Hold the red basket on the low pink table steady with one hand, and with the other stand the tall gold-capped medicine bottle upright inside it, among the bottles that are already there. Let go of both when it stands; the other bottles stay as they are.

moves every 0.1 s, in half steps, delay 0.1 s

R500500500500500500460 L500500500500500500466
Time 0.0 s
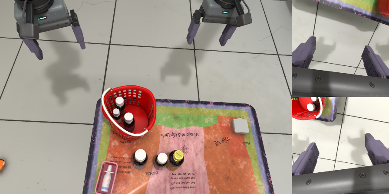C563 R452610336507600496405506469094e413572413 L550623359490599488401489493094e608535418

R506504499494494501460 L499500494
R515510499483484503460 L495500485498498500500
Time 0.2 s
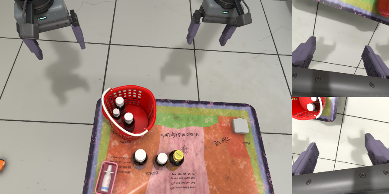C563 R452610336507600496405506468094e413572413 L550623359490599488401489493094e608535418

R518512500477476504460 L491502472495496497500
R518512500476474506473 L489502463493496496500
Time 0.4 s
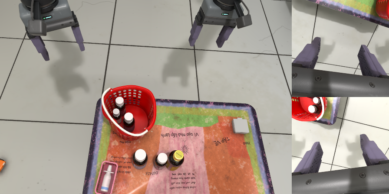C563 R454611335507599488408502461070e414573415 L549623357491599487401490492070e607536417

R517510497476474506500 L487502455489494496500
R515510495475474505500 L485502444487492495500
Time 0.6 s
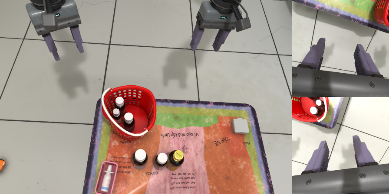C563 R456613335506598480413496451050e415574419 L548623352492598484401491490060e605538415

R517510497476474506500 L483504440485492493500
R516510499478474506500 L484504438483490493500
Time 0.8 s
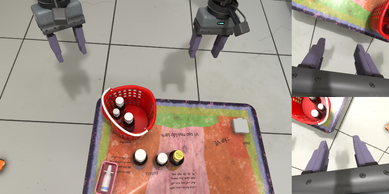C563 R458614335506596472418489444050e416575424 L546624346495597478401492488060e603540413

R517508497479474504500 L483502440483490493500
R517508497479472504500 L485500442483490493500
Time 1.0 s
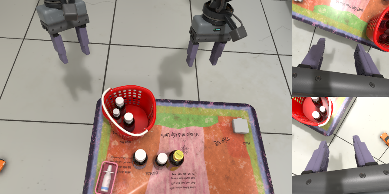C563 R460615335508593465425482437050e417576429 L544624339499596472401494484060e600543410

R516508499478472506500 L487500442483490493500
R516508499478472506500 L487502444483490493500
